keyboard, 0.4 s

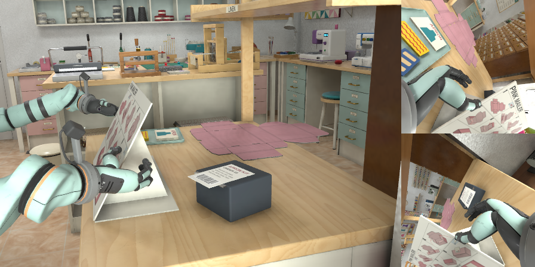R -132 218 661, 3 -13 99, 84 55 5, 40, tips 13 13 105, 18 66 105, 3 66 105. L -258 219 1133, 52 -13 -85, -75 -54 -38, 40, tips 12 -13 104, 18 -66 105, 4 -65 105. Base. Camera 1142, -1 26 97, 100 3 0

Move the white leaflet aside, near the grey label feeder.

R> f13 s1 L> a1 f12 w1
